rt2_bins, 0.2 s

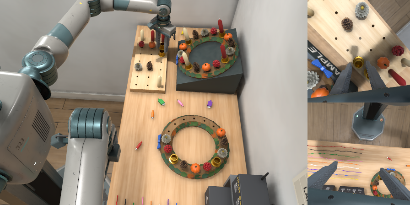R 412 -101 378, 0 0 -100, 0 100 0, 128. L 465 723 81, -1 0 -100, -86 52 1, 42. Base. Camera 578 -341 1091, -9 57 -82, 99 14 -1

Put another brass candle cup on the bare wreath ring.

0 128 128 128 128 128 128 0 128 128 117 128 128 128 171 128 128 128
